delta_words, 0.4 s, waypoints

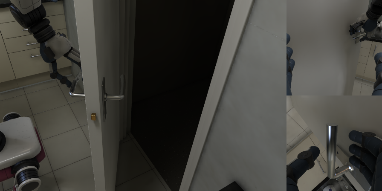R -186 488 654, 50 85 -14, 86 -49 9, 46, tips 0 -33 145, 23 31 147, 0 31 147, -23 32 147. L -387 365 977, 80 7 -60, -60 9 -79, 126, tips 0 76 145, 23 -74 147, 0 -74 147, -23 -74 147. Camera 1517, 4 64 77, 100 -6 0

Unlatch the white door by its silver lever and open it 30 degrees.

R left 9 up 35 away 6 tipaway 0 close 1t500500500i500500500m500500500r500499500 L right 0 tipaway 0
